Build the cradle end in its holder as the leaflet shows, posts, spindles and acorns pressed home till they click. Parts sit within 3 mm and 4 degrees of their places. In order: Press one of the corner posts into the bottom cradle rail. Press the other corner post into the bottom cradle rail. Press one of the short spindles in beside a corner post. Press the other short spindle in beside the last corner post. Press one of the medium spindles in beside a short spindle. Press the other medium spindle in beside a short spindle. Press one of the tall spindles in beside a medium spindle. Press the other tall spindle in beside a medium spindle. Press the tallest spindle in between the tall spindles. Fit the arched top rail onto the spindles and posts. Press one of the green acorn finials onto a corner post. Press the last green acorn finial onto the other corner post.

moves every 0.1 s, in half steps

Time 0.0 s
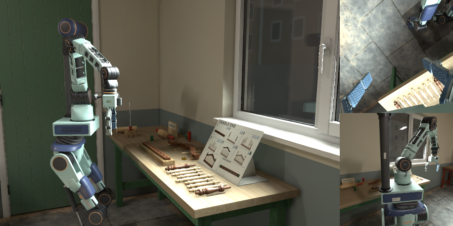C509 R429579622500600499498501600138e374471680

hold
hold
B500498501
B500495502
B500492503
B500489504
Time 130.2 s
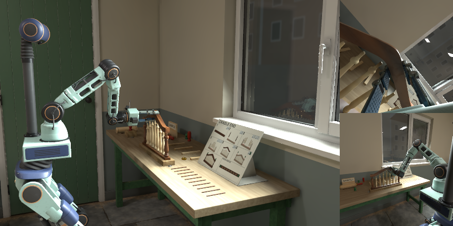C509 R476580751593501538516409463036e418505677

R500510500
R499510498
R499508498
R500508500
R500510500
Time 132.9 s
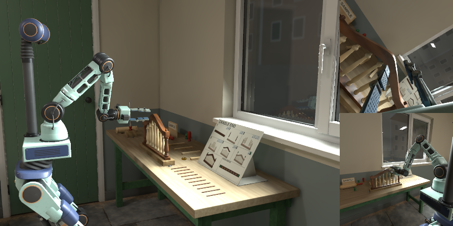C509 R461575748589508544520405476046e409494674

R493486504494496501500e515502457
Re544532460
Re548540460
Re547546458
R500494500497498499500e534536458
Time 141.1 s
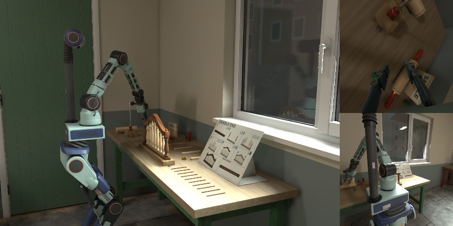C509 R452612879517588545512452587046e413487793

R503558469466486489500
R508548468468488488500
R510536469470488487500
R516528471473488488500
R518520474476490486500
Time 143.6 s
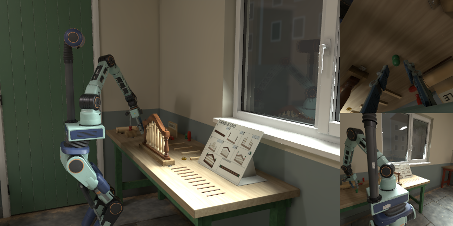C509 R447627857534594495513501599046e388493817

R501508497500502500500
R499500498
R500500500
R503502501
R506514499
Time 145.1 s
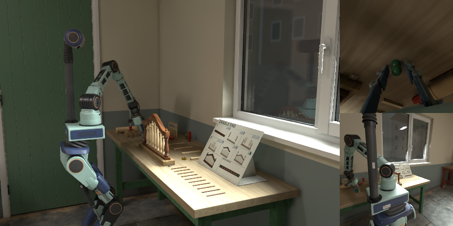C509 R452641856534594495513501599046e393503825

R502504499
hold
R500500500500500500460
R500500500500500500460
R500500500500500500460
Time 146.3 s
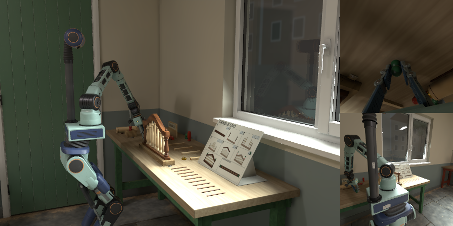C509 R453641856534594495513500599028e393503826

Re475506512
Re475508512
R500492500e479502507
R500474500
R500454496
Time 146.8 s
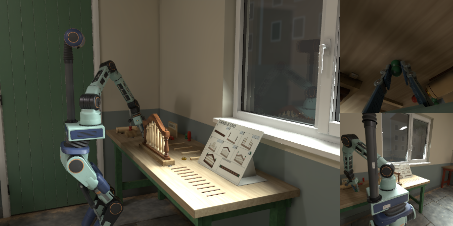C509 R453639856534594495513500599028e387503827

R499430487
R502414474
R503408460
R505412451
R504414445
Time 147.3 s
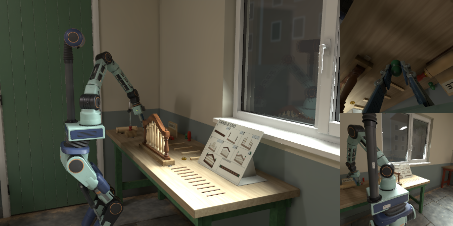C509 R453616848534594496513500599028e384487811

R504416441498500501500
R506418440
R506420437
R505420435
R504422434
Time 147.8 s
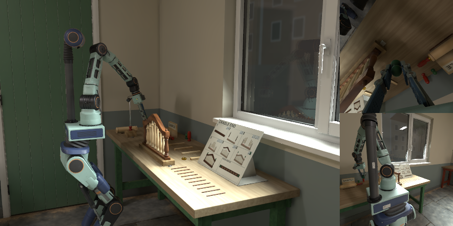C509 R454594831534594496513500599028e380473787

R505426431
R506432428
R508440423
R506460428
R504494450
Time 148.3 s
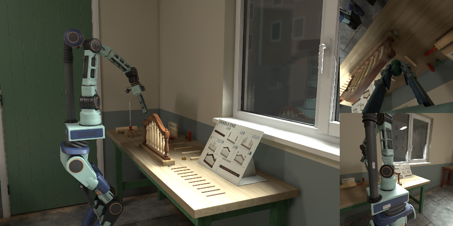C509 R455577811534594496513499599028e376468761

R503516473
R502514492
R501504497
R500500500500498500500
hold
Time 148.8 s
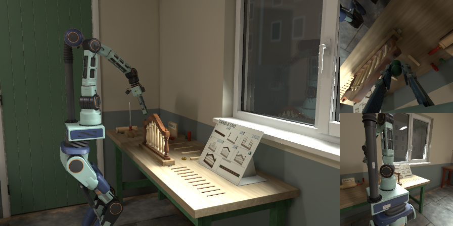C509 R456579808534594495512500599028e376468760

hold
R500514500
R500528500501500497500
R500530500
R499524498
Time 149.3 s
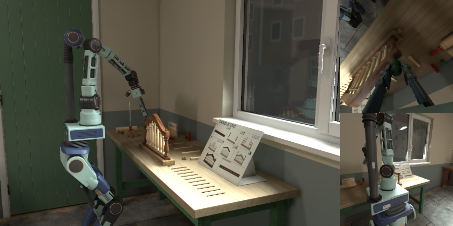C509 R456584808535594496512500599028e377469763

R500518500
R500514500
R500512500
R500512500
R500514500
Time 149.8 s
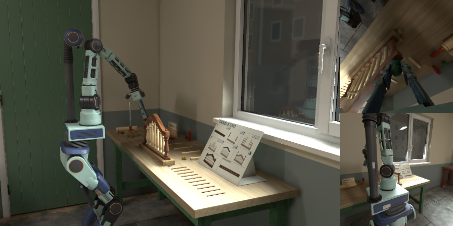C509 R456588807535594496512500599028e378469766

R500518500
R500518500
R500516500
R500514500
hold
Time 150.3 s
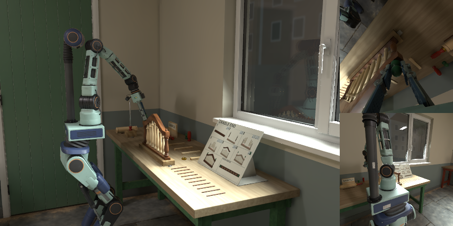C509 R456590808535593496512500599028e378469769

hold
hold
R500504500
R500498500499500503510
R500496500
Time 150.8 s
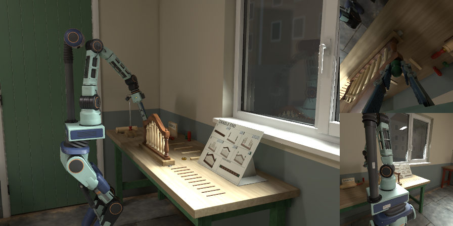C509 R456591808534594496512500599034e378469769

R500496500500500500500
hold
R498498501
R494482501
R485458502
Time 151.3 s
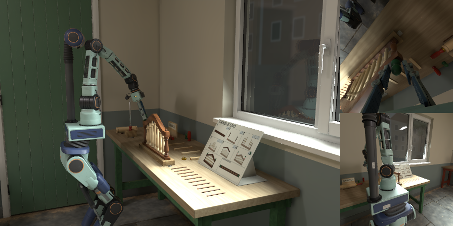C509 R455587808535594496512500599038e378469767

R479434507502494499500
R480420518501486497500
R508430539500484496500
R542448564501482497506
R566476578499482498500
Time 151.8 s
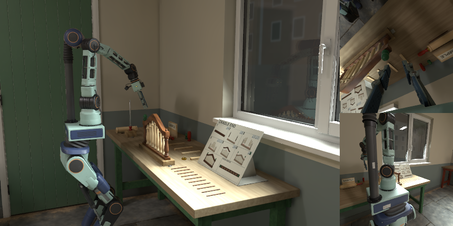C509 R458570818537593502499499600041e375468758

R577496581500482496500
R579512577502482495500
R582522574502482495500e530524604
R582530569502482495500e539532595
R579536568504480495500e548534579
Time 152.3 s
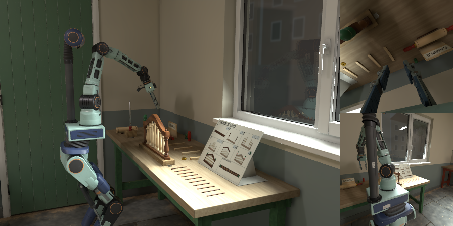C509 R479575838539592508482500598044e384474786

R581542565504480495500
R580546563503482494500
R577552560503482494500
R576554559503482494500
R576562554503482494500
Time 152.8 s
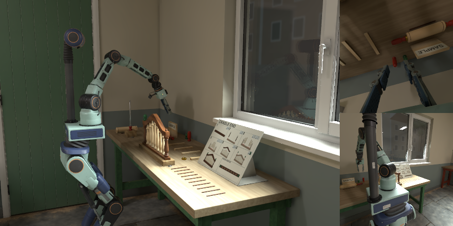C509 R500588855541590516465499594044e402486802

R572568552504480495500
R568572549504480495500
R565574544503482494500
R562580541502482495500
R560586538503482496500
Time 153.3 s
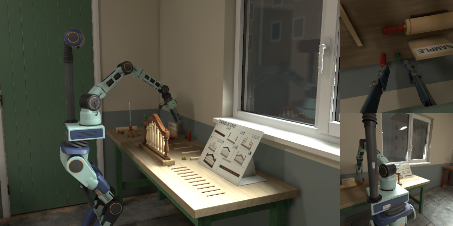C509 R518609868540589524449500586044e422505810

R555588534504482495500
R547584527503484494500
R534572520504486495500
R521550513503490496500
R512526505
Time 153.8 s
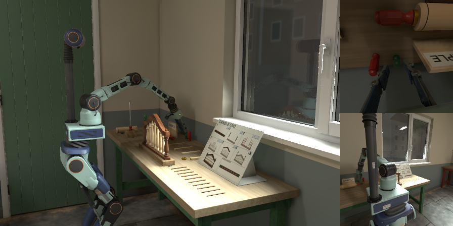C509 R528627874540587530439500579044e435524810

hold
hold
hold
R508514507
R517528514
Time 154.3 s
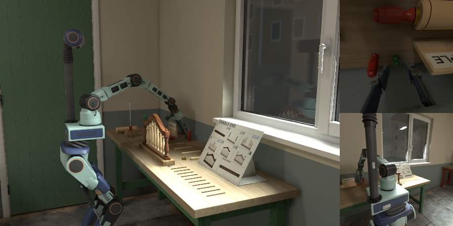C509 R529629875540587530439500579044e436526811

R519534514
R516528512
R512524509
R509522509
R508522507
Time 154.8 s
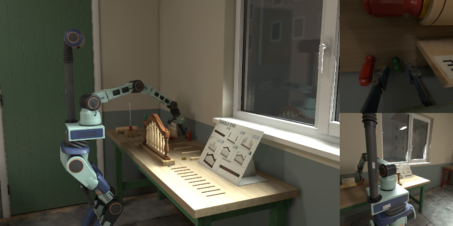C509 R533636877540587530439500579044e439537813

R510522506
R511522508
R509518509
R505512504
hold
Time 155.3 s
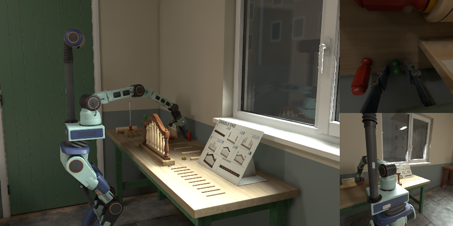C509 R535641879540587530439500579044e441544813

hold
R500498500500500500460
R500500500500500500460
R500500500500500500460
R500500500500500500466
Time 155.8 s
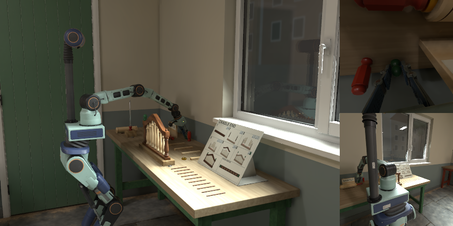C509 R535641879540587530439500579028e441544813

hold
hold
hold
hold
R500478500
R502454499
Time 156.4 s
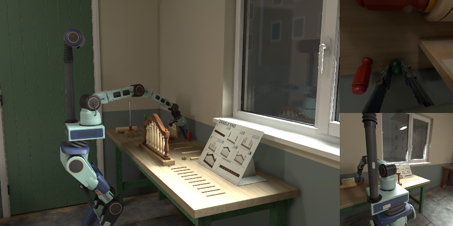C509 R535639879540587530439500580028e440543813

R506426494500506500500
R512410484500512500500
R512402468501514502500
R511406453500516500500
R506414437498518501500
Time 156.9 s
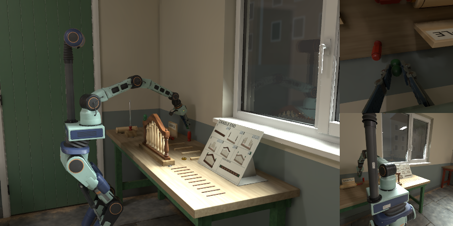C509 R538616872543586527448500585028e437526810

R501420427498518501500
R496428415498516501500
R494436410498516501500
R491444405498518501500
R489452401499518503500
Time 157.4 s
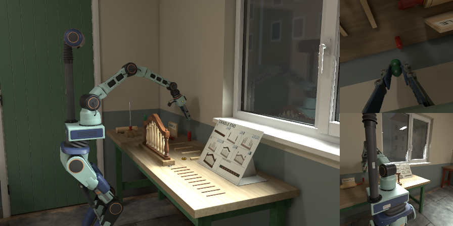C509 R536597849547586519462500593028e429505802

R486456400499518503500
R485458399498516501500e465448469
R481462399498516501500
R478468398498518501500
R479470395498518501500
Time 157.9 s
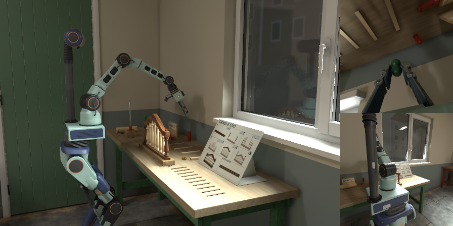C509 R531586821549586512477500597028e419490792

R479472395500516500500
R477474396500516500500
R476476394498518501500
R473478394499518503500
R471482395499518503500
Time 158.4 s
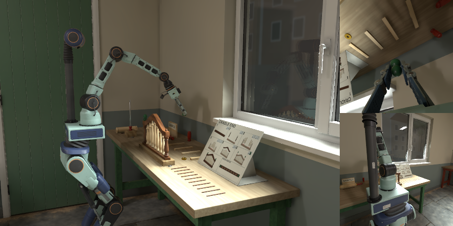C509 R524579793550586504493500600028e410481781

R472484396498516501500
R470484396498518501500
R467486395498518501500
R467488395498516501500
R467492395500516500500
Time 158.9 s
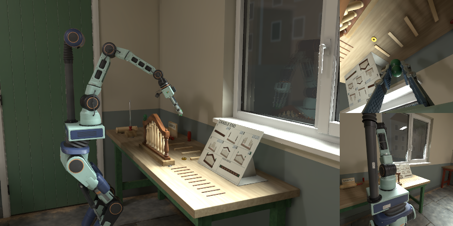C509 R515575764550586495509500600028e402475771

R466492398501518502500
R464494397498518501500
R461496396498518501500
R458500400500516500500
R455504402500516500500
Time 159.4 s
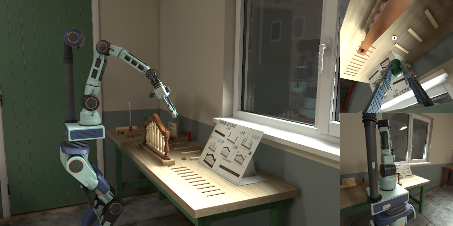C509 R505573735549586488525500597028e395472763

R452510405498518501500
R454516413498516501500
R464526440498512501500
R475530463501510502500
R488520486
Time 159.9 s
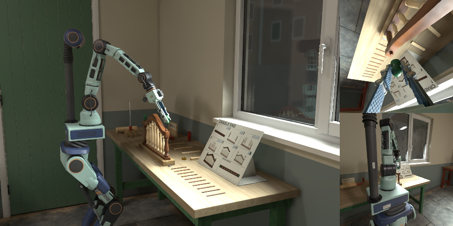C509 R494578716547587482537499593028e394471759

hold
R500500500
hold
R502502499
R503510496499500498500
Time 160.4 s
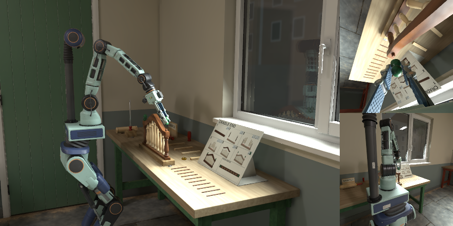C509 R494580715546587481538500593028e394471759

R502522495498500496500
R501526497
R499524498
R500518500
R500512500
